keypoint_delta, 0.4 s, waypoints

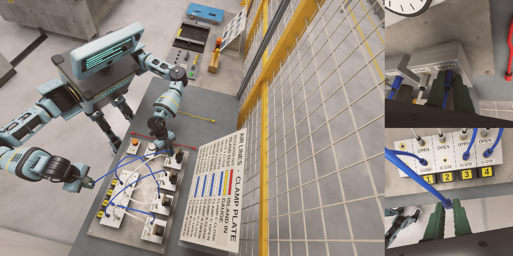R -363 903 215, 27 96 -4, -12 -1 -99, 15. L -11 990 422, 40 81 -42, 73 -1 69, 15. Base. Camera 1062, 10 85 52, 99 -11 0

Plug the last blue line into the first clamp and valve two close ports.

R497504500509497484512497513 L496498502507500508492500494 B500500500
